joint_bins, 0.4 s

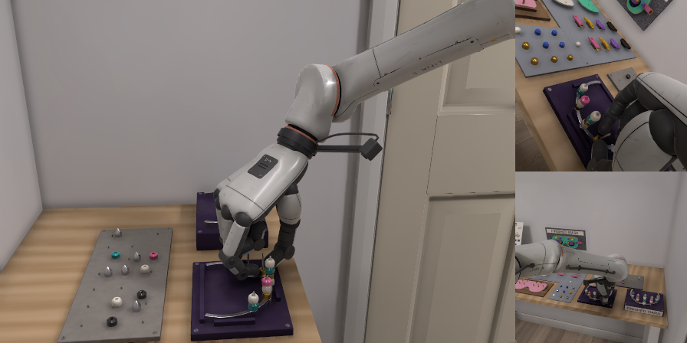R joints 48 3 116 28 58 -103, 480 -271 17, 0 -1 -100, 97 24 0, 2, tips 24 49 155, 26 84 157, 9 62 97, -14 58 87, -31 56 78. Torso joints 329. Base. Camera 737 351 440, -35 -87 -36, -93 37 1

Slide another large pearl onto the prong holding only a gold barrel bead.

128 122 117 114 143 138 5 128 128 128 128 128 128 127 128 131 128 128 132 128 128 130 128 128 128 128
